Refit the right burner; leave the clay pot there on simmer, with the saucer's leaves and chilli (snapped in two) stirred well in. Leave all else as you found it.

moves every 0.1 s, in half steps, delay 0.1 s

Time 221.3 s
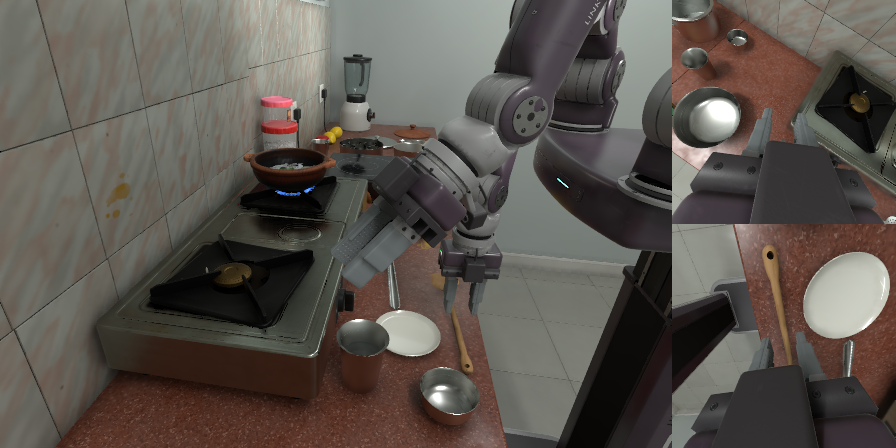C527 R560619399500600500400501509035e580496417 L504561342432571482474500597034e575459361

hold
hold
hold
hold
hold
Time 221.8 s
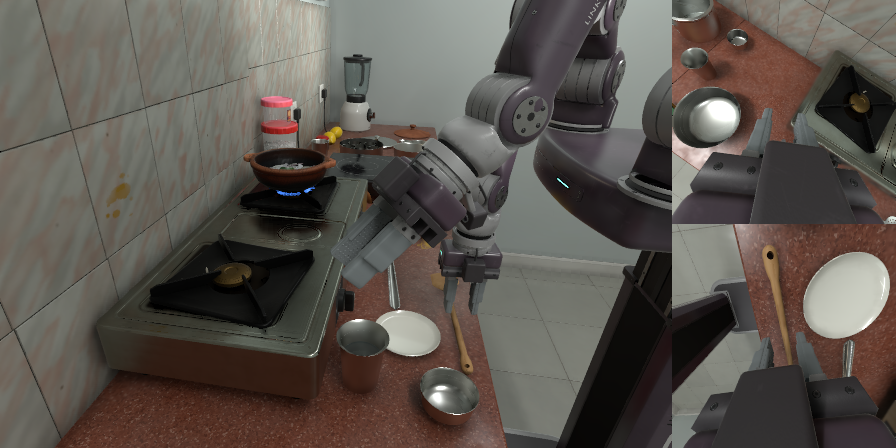C527 R560619399500600500400501509035e580496417 L504561342432571482474500597034e575459361

hold
R502516498500500500494
R501534496
R501542496500502502500
R500538498
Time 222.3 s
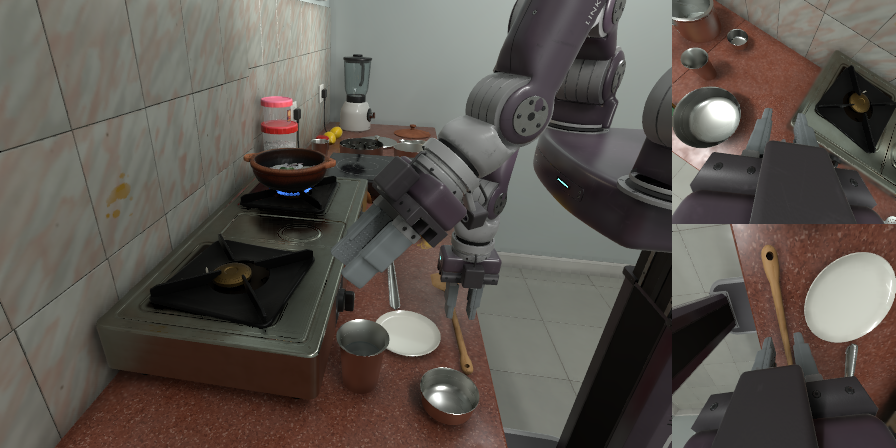C527 R560622399501600500400501509029e579500416 L504561342432571482474500597034e575459361

R502530500
R504520501
hold
R502502502500500500471
hold
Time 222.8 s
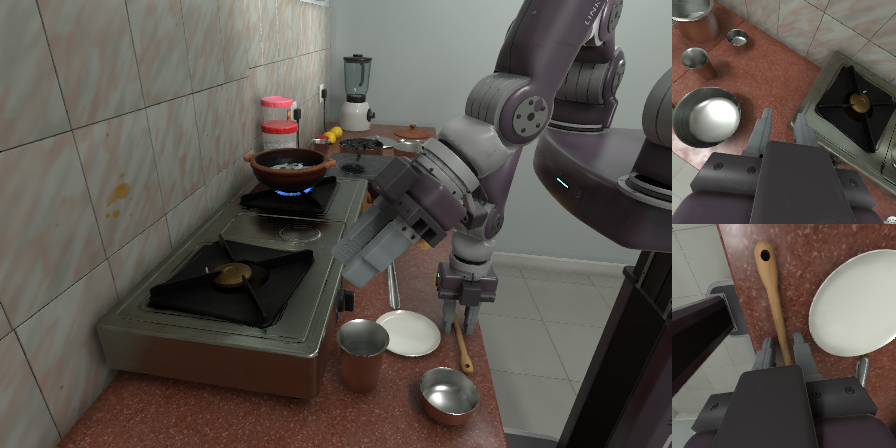C527 R560630398500600500400500510029e578506415 L504561342432571482474500597034e575459361

hold
hold
hold
hold
hold
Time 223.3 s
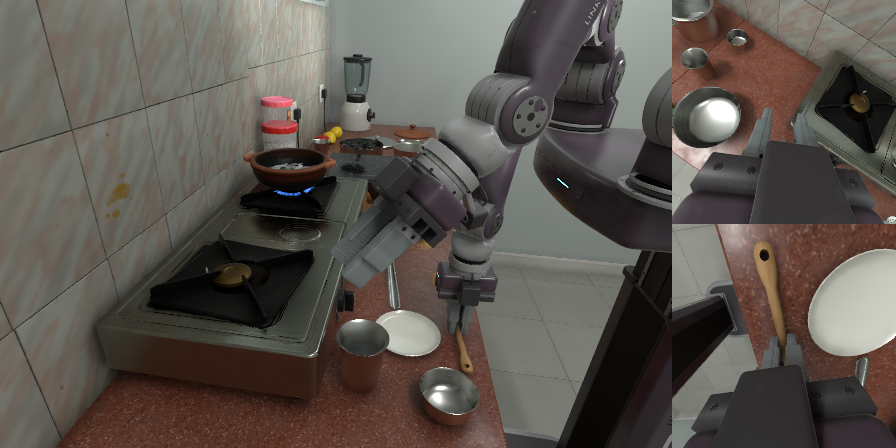C527 R560630398500600500401500510011e578506415 L504561342432571482474500597034e575459361

hold
hold
hold
hold
hold
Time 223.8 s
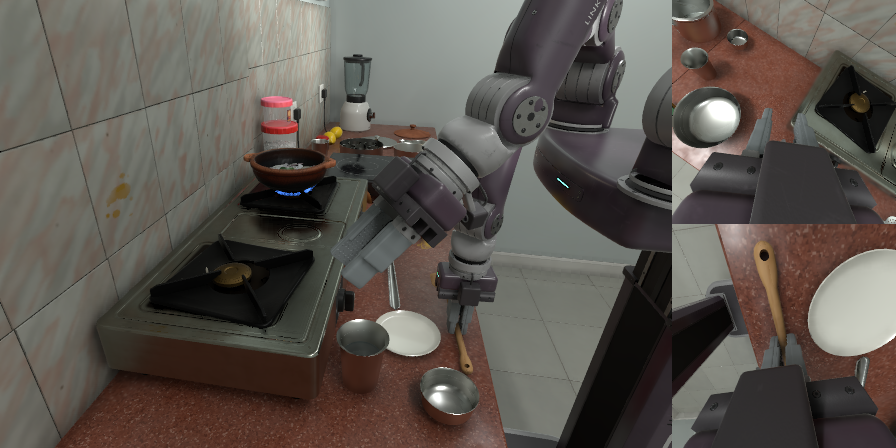C527 R560630398500600500401500510011e578506415 L504561342432571482474500597034e575459361

hold
hold
hold
hold
hold
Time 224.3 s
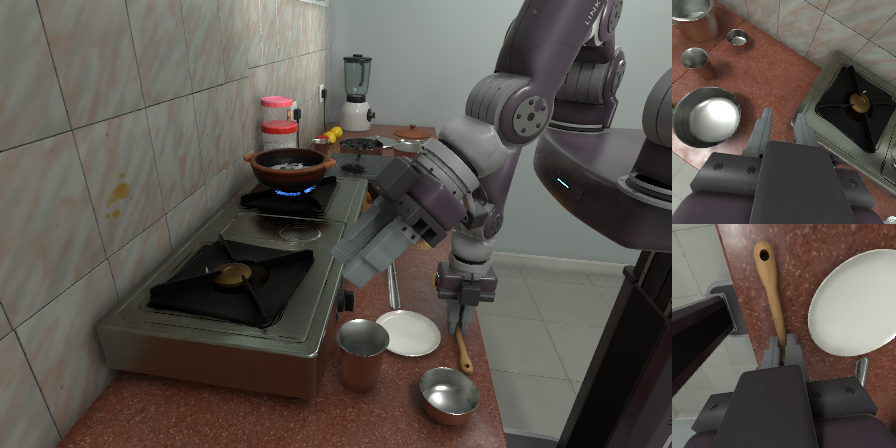C527 R560630398500600500401500510011e578506415 L504561342432571482474500597034e575459361

hold
hold
hold
hold
hold
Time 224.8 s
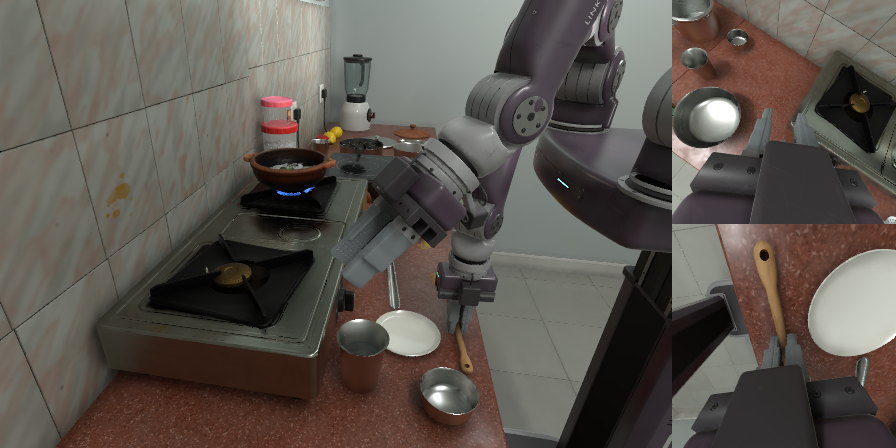C527 R560630398500600500401500510011e578506415 L504561342432571482474500597034e575459361

hold
hold
hold
hold
hold
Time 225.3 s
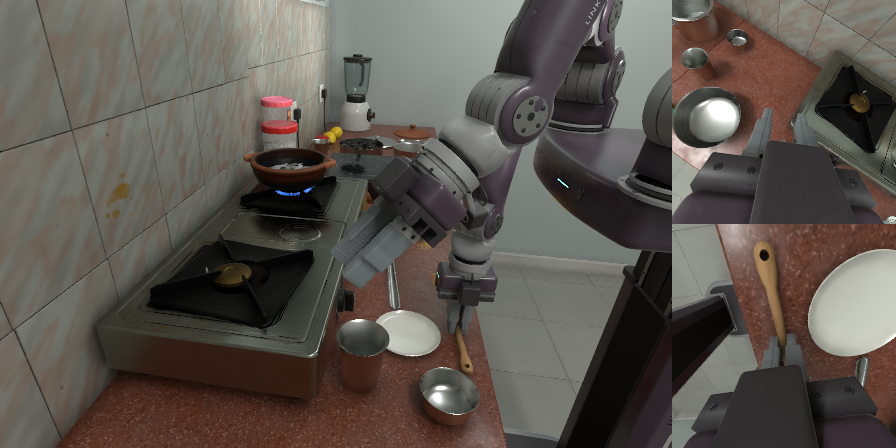C527 R560630398500600500401500510011e578506415 L504561342432571482474500597034e575459361

hold
hold
hold
hold
hold
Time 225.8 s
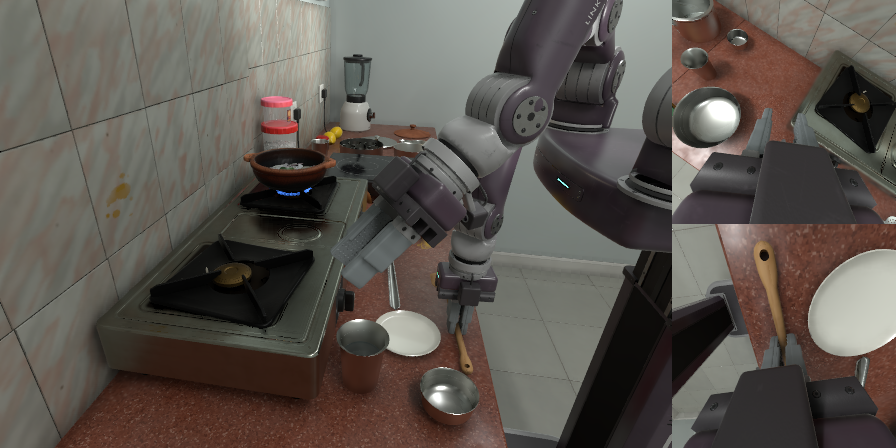C527 R560630398500600500401500510011e578506415 L504561342432571482474500597034e575459361

hold
hold
hold
hold
R504462503
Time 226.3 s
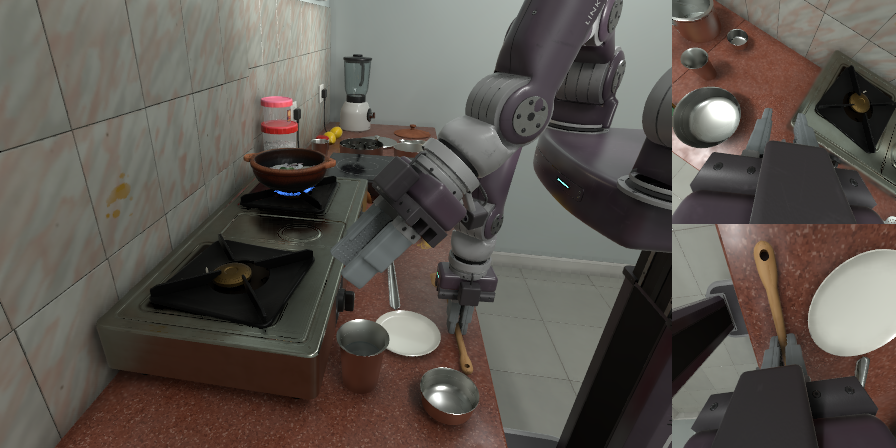C527 R560630398500600500401500510011e578506415 L504561342432571482474500597034e575459361

R501424504
R495394509502504500500
R487382518502508500500
R477378531500512500500
R466384542500516498500
